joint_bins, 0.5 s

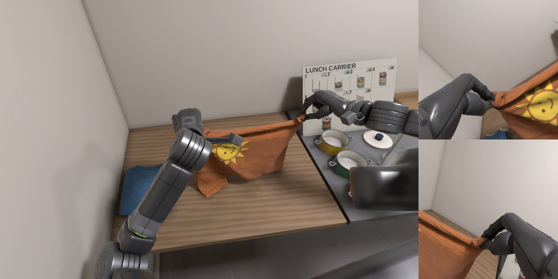R joints 92 76 -89 124 37 -38 77, 515 -246 285, 47 33 -82, 87 0 50, 0, tips 15 39 125, 25 51 126, 7 52 126, -10 43 56, -22 42 51. L joints 53 24 -36 120 16 -87 37, 545 99 293, 49 -8 -87, -86 15 -49, 0, tips 13 -41 125, 25 -49 125, 6 -52 125, -10 -43 56, -22 -41 51. Torso joints 305. Base. Camera 25 193 764, 70 -18 -69, -29 -96 -4

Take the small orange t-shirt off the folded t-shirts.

98 89 130 68 89 149 141 1 128 128 128 128 128 128 128 128 128 128 128 128 128 128 128 123 117 116 70 111 179 127 0 128 128 128 128 128 128 128 128 128 128 128 128 128 128 128 130 128 128 128
